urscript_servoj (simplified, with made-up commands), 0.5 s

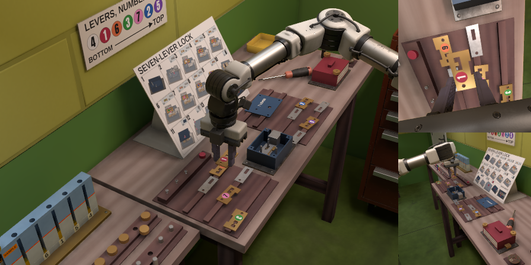R joints 15 103 -97 95 -77 82 -19, 692 286 81, -1 0 -100, -99 -13 1, 33. Torso joints 660. Base. Camera 107 1068 882, 52 -61 -59, -78 -63 -4
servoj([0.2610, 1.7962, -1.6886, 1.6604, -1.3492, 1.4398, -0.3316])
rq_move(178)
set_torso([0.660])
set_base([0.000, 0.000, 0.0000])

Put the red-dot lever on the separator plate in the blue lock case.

servoj([0.5836, 1.8170, -1.6617, 1.9251, -1.3585, 1.4050, -0.3819])
rq_move(255)
